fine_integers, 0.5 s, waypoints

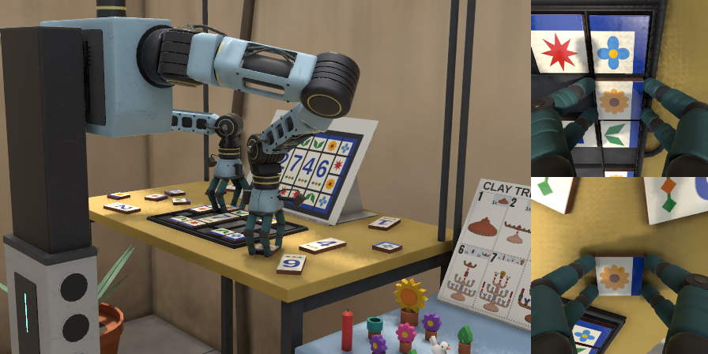R 302 -206 15, 0 0 -100, -90 -43 0, 48, tips 19 -31 131, 19 32 131, -19 32 131, -19 -32 131. L 465 125 24, 0 1 -100, 100 1 0, 47, tips 19 31 130, 19 -32 131, -19 -32 131, -19 31 131. Base. Camera -664 -1268 442, 66 73 -19, 74 -67 1
30179,-20567,1475,-26521,16808,30,4753,1855,-3143,13094,1857,3229,13128,-1857,3195,13106,-1857,-3186,13120,46543,12461,2362,-22083,-22271,-45,4685,1878,3123,13040,1857,-3182,13085,-1857,-3158,13086,-1857,3146,13085,0,0,0

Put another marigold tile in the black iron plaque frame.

30137,-20600,1332,-26501,16800,29,3018,1855,-2065,12889,1857,1400,12706,-1857,1410,12694,-1857,-1442,12711,46592,13369,4313,-22086,-22285,-53,6175,1878,3894,13053,1857,-3872,13090,-1857,-3843,13091,-1857,3893,13087,-19,-15,1
